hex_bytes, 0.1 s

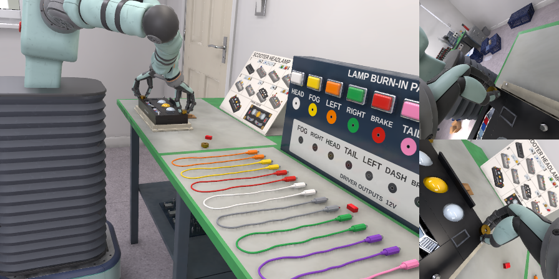R -71 315 1274, 0 100 0, 78 0 63, 16, tips 9 24 104, 19 52 105, 4 53 105. L -255 315 1475, -3 100 -2, 100 3 -6, 12, tips 18 -28 103, 18 -51 104, 4 -54 105. Base. Camera 381, 2 31 95, 100 -7 0

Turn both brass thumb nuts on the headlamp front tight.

80080080080280084FFD7800800800800800800800800800800800800800800800FFF800800800800800800800800800800800800
